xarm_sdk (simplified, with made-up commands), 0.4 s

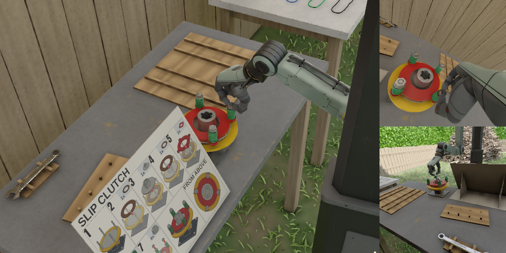R 206 444 144, 0 0 -100, 51 86 0, 6, tips 22 37 129, 24 72 132, 8 54 76, -13 51 67. Base. Camera -866 82 1149, 66 31 -69, 37 -93 -6
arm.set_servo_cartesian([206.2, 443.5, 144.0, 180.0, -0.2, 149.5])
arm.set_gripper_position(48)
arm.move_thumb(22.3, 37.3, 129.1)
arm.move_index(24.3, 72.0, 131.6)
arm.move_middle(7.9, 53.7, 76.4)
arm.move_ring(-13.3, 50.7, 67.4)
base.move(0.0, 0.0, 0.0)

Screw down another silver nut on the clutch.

arm.set_servo_cartesian([205.8, 441.6, 142.8, 180.1, -0.1, 121.8])
arm.set_gripper_position(0)
arm.move_thumb(23.9, 51.8, 122.5)
arm.move_index(26.9, 56.9, 123.2)
arm.move_middle(7.9, 53.2, 76.6)
